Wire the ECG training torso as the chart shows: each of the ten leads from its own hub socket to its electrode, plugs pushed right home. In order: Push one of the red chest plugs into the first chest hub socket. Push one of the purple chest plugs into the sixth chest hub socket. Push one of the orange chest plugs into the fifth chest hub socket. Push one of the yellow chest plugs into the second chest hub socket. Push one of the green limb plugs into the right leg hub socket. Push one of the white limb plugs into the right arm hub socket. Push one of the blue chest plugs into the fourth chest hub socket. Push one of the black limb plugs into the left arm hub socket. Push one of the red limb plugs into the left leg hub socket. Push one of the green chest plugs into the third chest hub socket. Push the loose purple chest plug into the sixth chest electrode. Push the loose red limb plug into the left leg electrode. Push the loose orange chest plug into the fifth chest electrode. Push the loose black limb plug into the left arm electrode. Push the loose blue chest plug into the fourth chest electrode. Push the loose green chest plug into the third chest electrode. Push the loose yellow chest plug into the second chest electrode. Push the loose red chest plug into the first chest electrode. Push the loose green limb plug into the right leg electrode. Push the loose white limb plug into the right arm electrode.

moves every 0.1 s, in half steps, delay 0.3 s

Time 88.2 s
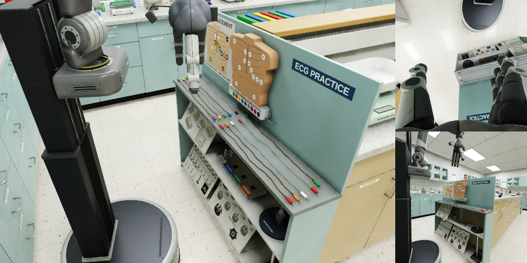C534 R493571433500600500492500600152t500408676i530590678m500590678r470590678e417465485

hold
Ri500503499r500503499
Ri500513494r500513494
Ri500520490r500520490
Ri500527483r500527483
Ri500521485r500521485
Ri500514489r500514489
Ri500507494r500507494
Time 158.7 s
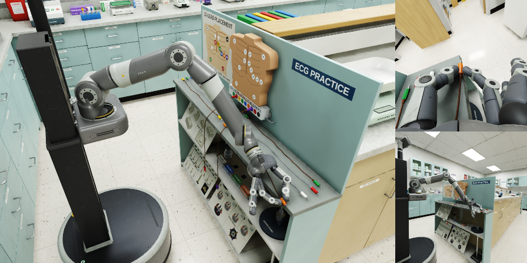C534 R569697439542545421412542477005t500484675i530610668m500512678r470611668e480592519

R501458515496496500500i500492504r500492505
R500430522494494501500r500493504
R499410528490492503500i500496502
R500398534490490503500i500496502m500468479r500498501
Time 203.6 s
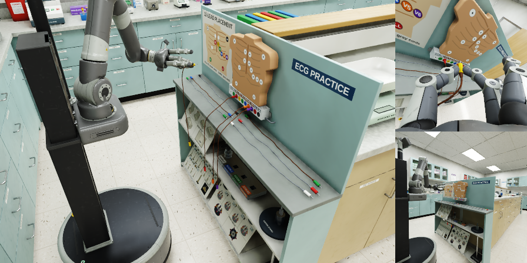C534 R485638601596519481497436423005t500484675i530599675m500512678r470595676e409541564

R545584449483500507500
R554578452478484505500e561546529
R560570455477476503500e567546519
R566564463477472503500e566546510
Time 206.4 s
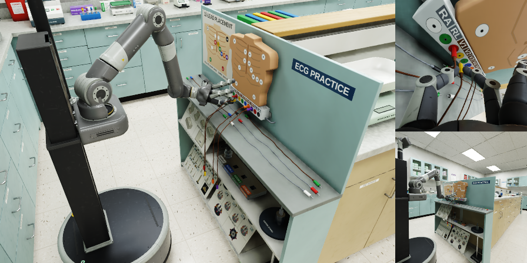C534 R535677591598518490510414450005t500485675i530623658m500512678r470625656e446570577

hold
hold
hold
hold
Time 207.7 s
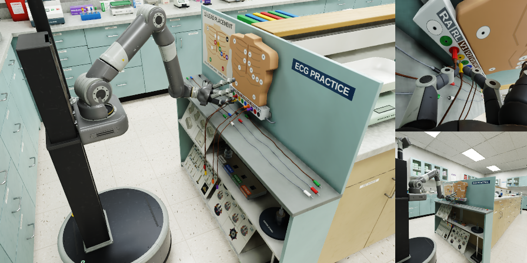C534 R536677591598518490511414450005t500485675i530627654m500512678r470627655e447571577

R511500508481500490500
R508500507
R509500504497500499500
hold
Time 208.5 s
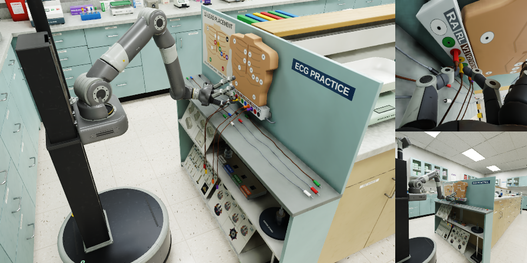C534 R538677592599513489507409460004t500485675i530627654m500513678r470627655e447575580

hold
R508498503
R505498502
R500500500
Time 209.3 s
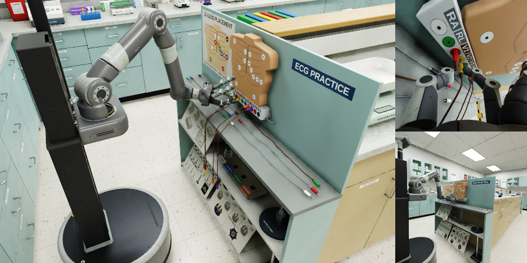C534 R537677592599512489507409459004t500485675i530627654m500513678r470627655e447575580

R498500496509492500500
R498500496509492500500
R499500498509494500500
R503498501
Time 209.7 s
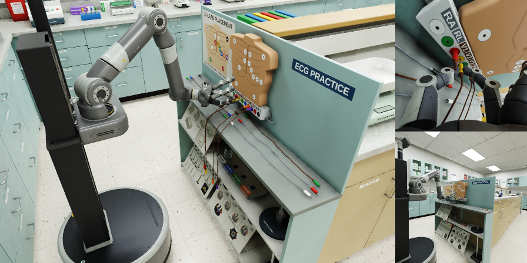C534 R537677592599513495509412454005t500485675i530627654m500513678r470627655e447573578

R508498503499498498500
R512500505488498495500
R510500506480500492500
R506500503486500494500
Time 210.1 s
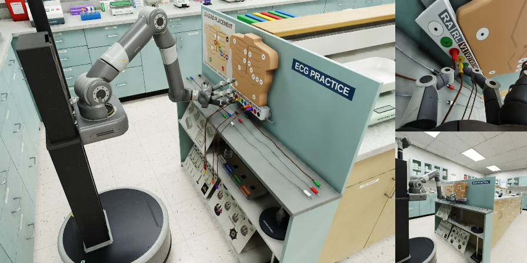C534 R537677592599512498510413452005t500485675i530627654m500513678r470627655e448573578

hold
R504500500
hold
hold
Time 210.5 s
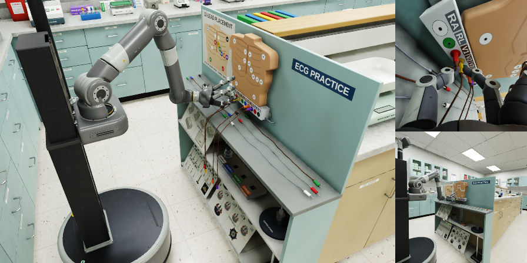C534 R538677592600508498507409460004t500485675i530627654m500513678r470627655e448576580

R505500502497502499500
R509502504487502493500
R514502504476500488500
R516502505473500487500e508534519
R514502506476502488500
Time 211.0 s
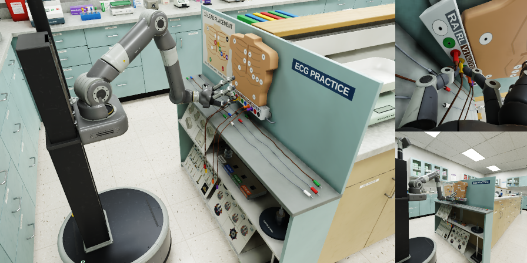C534 R538677592600508497506408462004t500485675i530627654m500513678r470627655e448578582

R519502506
R520500508496500497500
R519498506
hold
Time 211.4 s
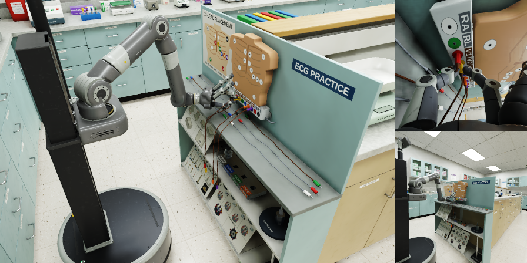C534 R539678593600499497498402479004t500485675i530627654m500513678r470627655e448583585

hold
hold
hold
hold
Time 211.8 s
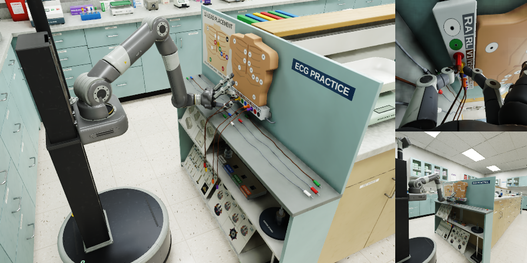C534 R540678594600499497498402480004t500486675i530627654m500513678r470627655e449583585

hold
hold
R510500502t500494501i500497503m500495497r500498502
R507500501t500489501m500510500
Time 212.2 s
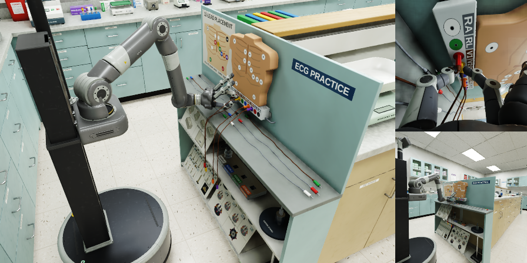C534 R540678594600499497498402480004t500486675i530627654m500513678r470627655e449583585

R505500502t500488501m500511500
R500500500t500489501m500512501
R482498496t500490502m500503501
R463492494t500491502m500498501
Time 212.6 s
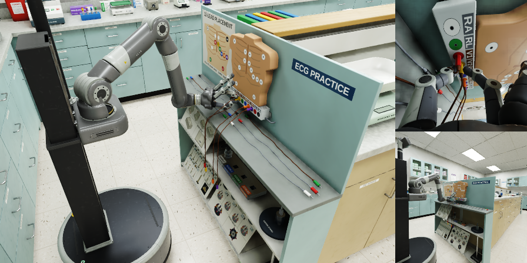C534 R541677594600498497498402480012t500482675i530625656m500517677r470625657e449583585

R443472490510498502500
R429452485521496505500t500498501m500498500
R423440495525496509500t500501500e455416465
R420444515525494514500t500504499e448412457
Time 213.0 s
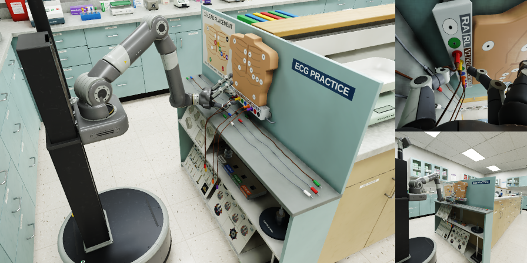C534 R535676593600499497498402479028t500472676i530624657m500523678r470625657e445578585

R421460544521494518500t500506499e446424463
R426478566516496521500
R430490577512496523500
R433494583510494524500
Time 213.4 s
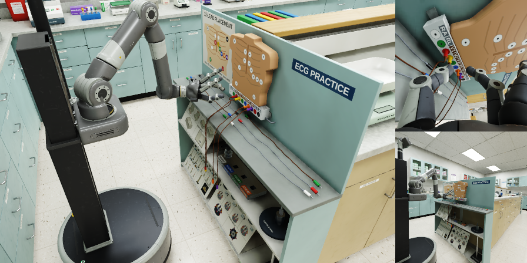C534 R518664594600508503508408461026t500472676i530625657m500521678r470625657e434560577

R435494582509494525500
R435494582509494525500
R435496582510494524500
R435498584512496523500e482486491
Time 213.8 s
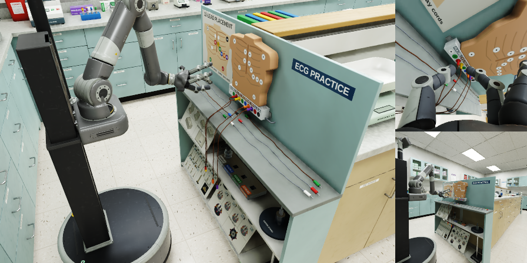C534 R502662611597524508525415453022t500476676i530625657m500521678r470625657e424552573

R441504585512498523500
R446512587515502524500
R452520589521506523500
R455526591523508522500
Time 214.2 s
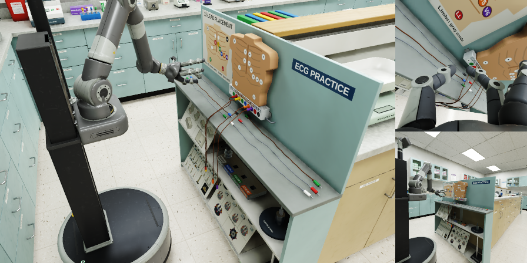C534 R487662630591540514541425448022t500476676i530625657m500521678r470625657e419549572

R460530591523510522500
R460530591525512521500
R462530590527512522500e511538537
R462530590527512522500e512540536
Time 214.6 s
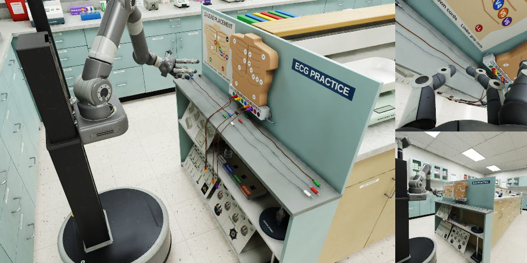C534 R477667650584553516549442435022t500476676i530625657m500521678r470625657e419554579

R462530590525512521500e509542538
R460532591525510521500
R464532587526510520500
R467528579524510519500
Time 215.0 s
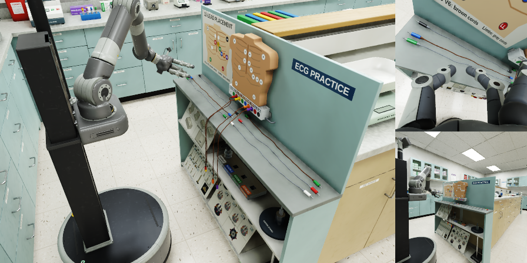C534 R468674671576562519549464420022t500476676i530625657m500521678r470625657e420563589

R472522562519508515500
R480516544515504510500
R492506523507500505500
hold
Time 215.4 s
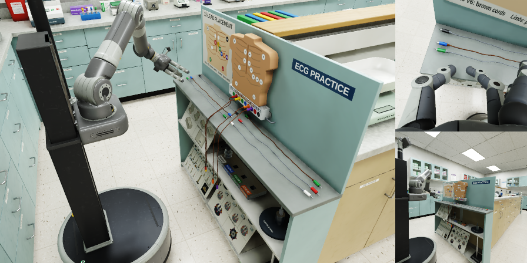C534 R459681689568569523545486412022t500476676i530625657m500521678r470625657e420573596

hold
hold
hold
R514504504
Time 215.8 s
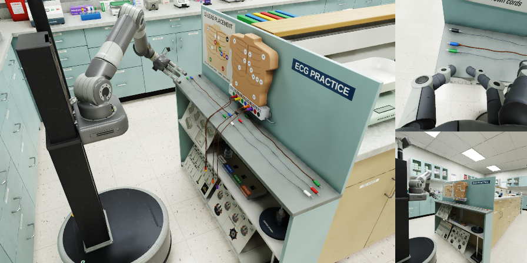C534 R457683694566571526544491411022t500476676i530625657m500521678r470625657e420574597

R531508511
R553516520
R568520525
R573520527
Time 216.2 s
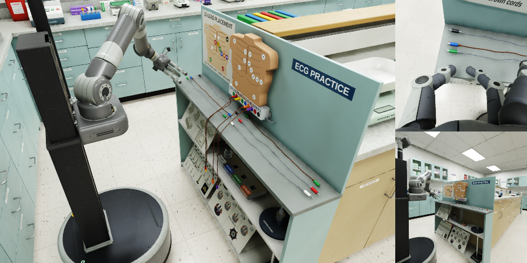C534 R460683694566570526544492411022t500476676i530625657m500521678r470625657e422576598

R571520528
R557520522502500499500
R539522514
R517524507
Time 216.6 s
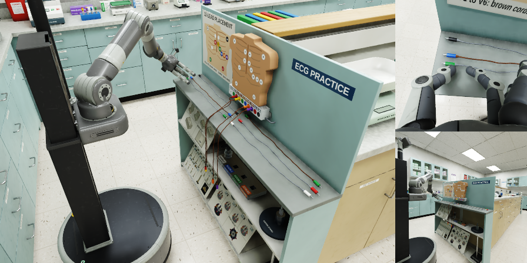C534 R476688701566571525544491411022t500476676i530625657m500521678r470625657e428585601

R503524501
R488516495
R477504487
R464500478
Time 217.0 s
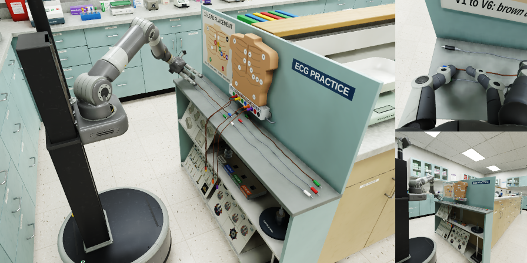C534 R481693703566571525544491410022t500476676i530625657m500521678r470625657e430591602

R455500474
R450500470
R451500471t500501500e486476494
R456500476
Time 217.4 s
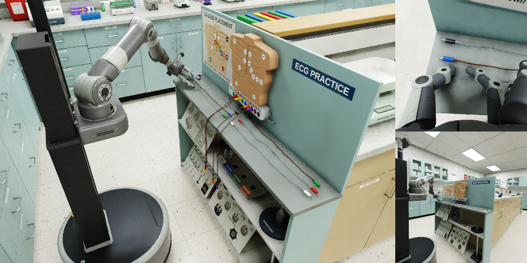C534 R475694699566570526544492411022t500476676i530625657m500521678r470625657e427586601

R465498480
R480480488
R495464494499498498500
R503462494503488489500
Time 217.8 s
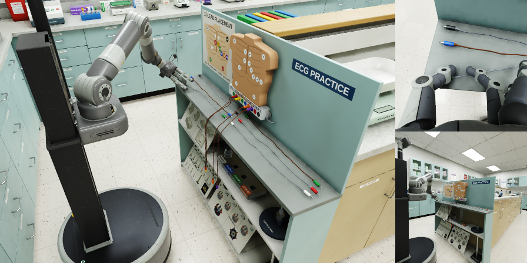C534 R465694694566570526544492411021t500477676i530625657m500521678r470625657e423581600

R506470490507478483500
R503480489509474479500
R505484488510474477500
R503488489508472477500
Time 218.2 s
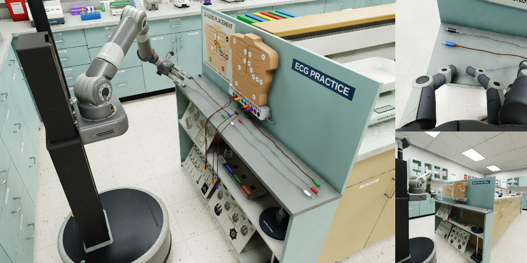C534 R464687692568566532549491413021t500477676i530625657m500521678r470625657e422574596

R505488488509472479500
R504488486511472478500
R505488488511472478500e525498487
R503490489509470482500
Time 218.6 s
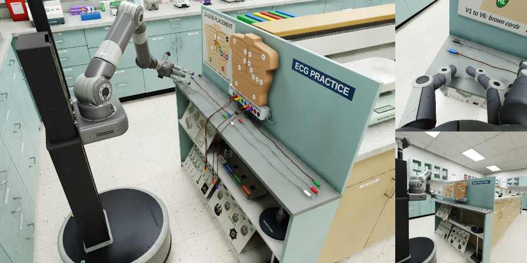C534 R465683690569552551565487425021t500477676i530625657m500521678r470625657e421570594

R505492488508466485500
R503494489505464488500
R503496489503464489500
R504498491503464492500
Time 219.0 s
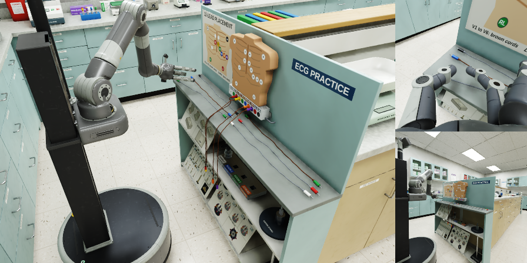C534 R465681688562538569578481440021t500477676i530625657m500521678r470625657e427569590

R504498491501464493500
R503498489501462493500
R503498489501462493500
R506500490501462493500
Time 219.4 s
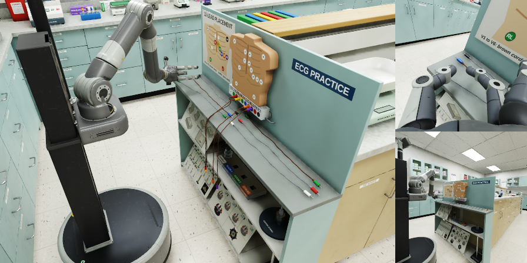C534 R465680686544532584589476462021t500477676i530624657m500521678r470625657e436569584

R505500493501462493500
R505502493499464494500
R504504491496464493500e525508483
R503508494495464491500
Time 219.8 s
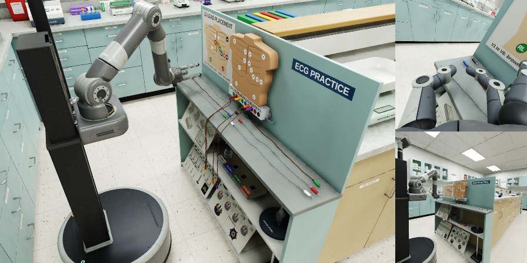C534 R465680684518530594595470492021t500477676i530624657m500521678r470625657e445570577

R503514496493464490500
R503518496490464489500
R503520496489466488500
R501520497489468488500
